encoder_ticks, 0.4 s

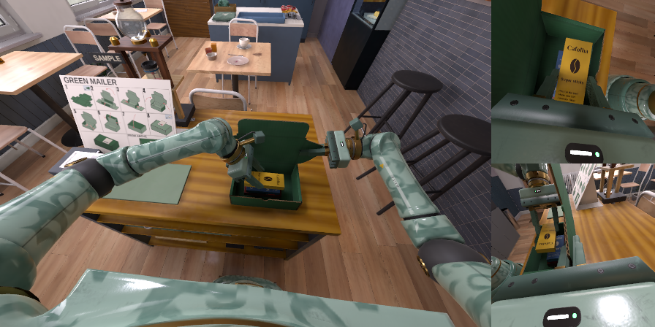R joints 36 31 -20 82 137 -93 -53, 516 -143 951, 4 97 -24, 99 -2 10, 2. L joints 61 29 -69 106 97 -78 -2, 434 -9 902, -1 -59 -81, -100 1 1, 53. Torso joints 319. Base. Head 6 53. Camera 147 8 1347, 60 6 -80, 10 -100 0
2461,2396,1821,2983,3608,989,1441,2,2747,2380,1268,3251,3149,1161,2023,53,319,0,0,2048,2112,2647

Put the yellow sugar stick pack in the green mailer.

2459,2397,1821,2980,3609,988,1440,0,2708,2365,1266,3193,3119,1194,1956,52,319,0,0,2048,2112,2647
